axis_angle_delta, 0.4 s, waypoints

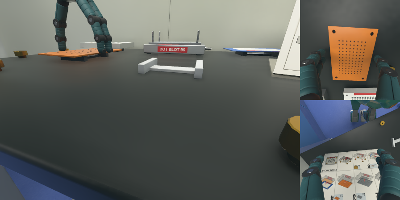R 330 -171 257, 0 0 -100, 0 100 0, 126, tips 0 -75 146, 12 74 147, -12 74 147. L 319 410 33, 0 0 -100, -29 96 0, 121, tips 0 70 147, 12 -68 147, -12 -70 148. Base. Head 40 25. Camera 156 59 51, 69 58 -42, 64 -77 0

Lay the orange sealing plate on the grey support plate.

right position: 0.0 0.0 0.0
left position: 0.1 0.1 -1.2; rotation: -0.03 -1.00 -0.08 0.2; gripper: 11.5; thumb: 0.0 -0.1 0.0; index: 0.0 0.1 0.0; middle: 0.0 0.2 0.1
base: 0.0 0.0 0.0
